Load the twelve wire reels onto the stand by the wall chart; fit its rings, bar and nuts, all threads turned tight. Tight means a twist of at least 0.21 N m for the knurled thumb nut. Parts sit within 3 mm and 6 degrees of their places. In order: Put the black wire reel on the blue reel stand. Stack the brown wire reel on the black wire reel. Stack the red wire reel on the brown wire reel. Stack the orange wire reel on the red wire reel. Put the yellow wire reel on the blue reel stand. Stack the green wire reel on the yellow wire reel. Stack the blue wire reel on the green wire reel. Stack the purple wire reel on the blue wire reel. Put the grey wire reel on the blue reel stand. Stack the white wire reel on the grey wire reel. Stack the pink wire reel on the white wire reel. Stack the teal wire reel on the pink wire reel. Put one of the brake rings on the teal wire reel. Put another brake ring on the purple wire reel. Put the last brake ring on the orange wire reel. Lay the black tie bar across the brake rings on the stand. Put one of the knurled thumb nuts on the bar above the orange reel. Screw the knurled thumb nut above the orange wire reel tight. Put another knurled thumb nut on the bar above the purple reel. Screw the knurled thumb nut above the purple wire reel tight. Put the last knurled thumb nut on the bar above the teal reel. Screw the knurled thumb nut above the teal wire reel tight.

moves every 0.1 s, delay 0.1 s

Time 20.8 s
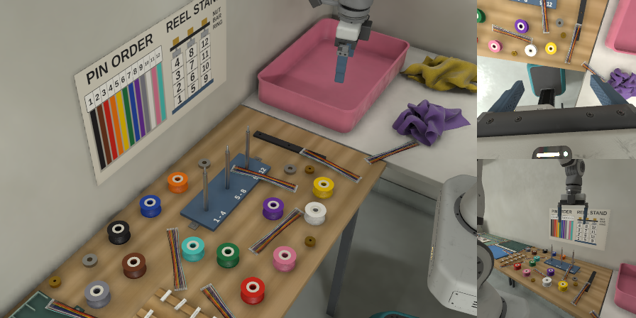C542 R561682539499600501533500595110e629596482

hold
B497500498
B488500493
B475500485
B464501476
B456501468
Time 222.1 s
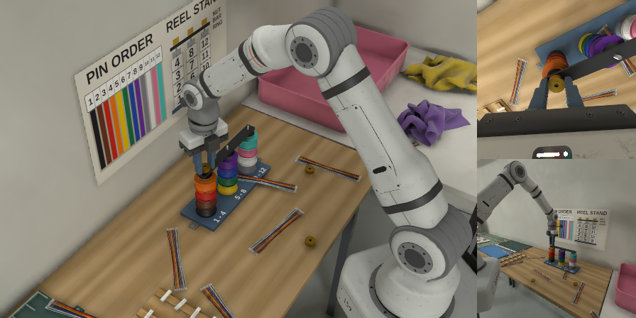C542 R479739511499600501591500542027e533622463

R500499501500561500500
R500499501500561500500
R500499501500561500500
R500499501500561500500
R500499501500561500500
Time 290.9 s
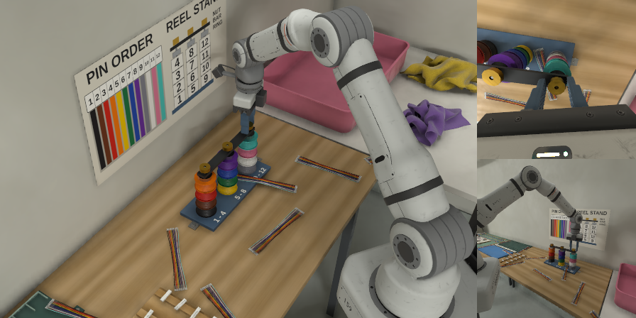C542 R505739553500600500514500599034e545631485

R500499500500439500500
R500500500500439500500
R500500500500440500500
R500500500500440500500
R500499500500440500500
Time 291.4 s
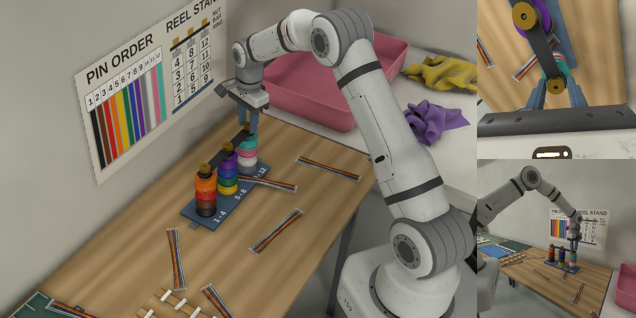C542 R505739553500600501415500553034e545632485

R500499500500443500500
R500500499500462500500
hold
R500500500
R500500500500500500485
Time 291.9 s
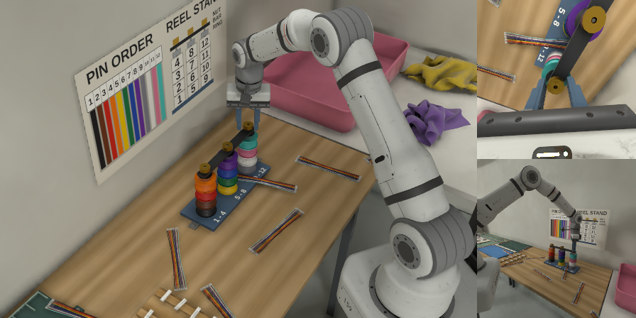C542 R505739553500600501400500501034e545631485

hold
R500500500
hold
R499500500500504501500
R499500500500523501500
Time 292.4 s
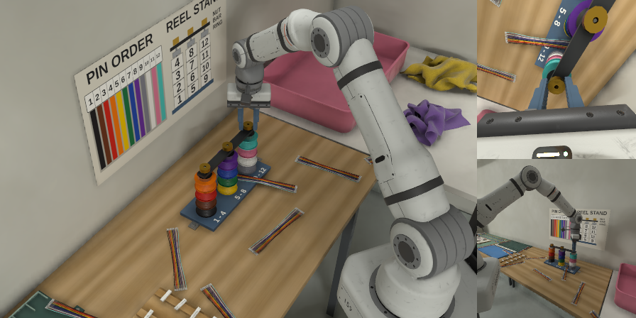C542 R506739553500600501400500503027e545631485

R499500500500545500500
R499500500500558500500
R499500500500561500500
R499500500500561500500
R499500500500561500500
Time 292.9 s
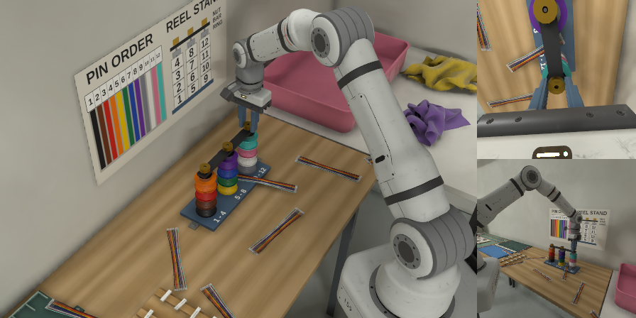C542 R506739553500600500432500574027e545631485

R499500500500561500500
R499499500500561500500
R499499500500561500500
R499499500500561500500
R499499500500561500500
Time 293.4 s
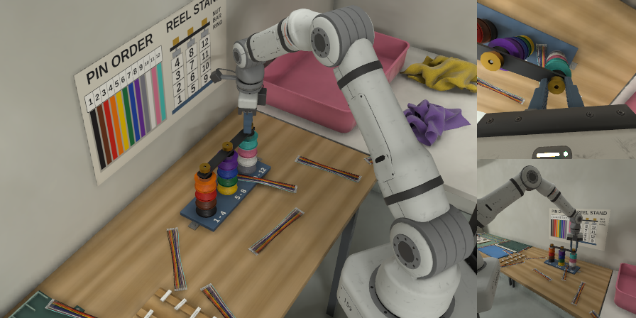C542 R506739553500600500530500595027e546631485

R499499500500561500500
R499499500500561500500
R499499500500561500500
R499499500500561500500
R499499500500561500500
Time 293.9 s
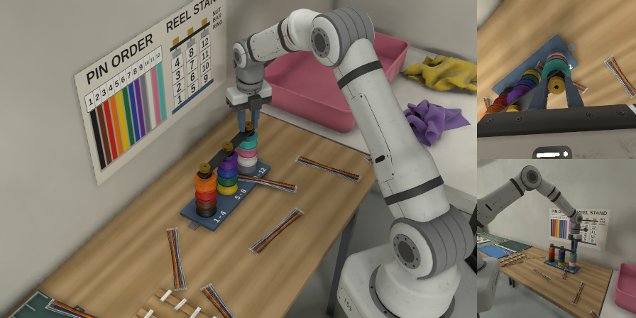C542 R506739553499600500599501512027e546631485

R499499500500561500500
R499499500500561500500
R499499500500561500500
R499499500500561500500
R499499500500561500500
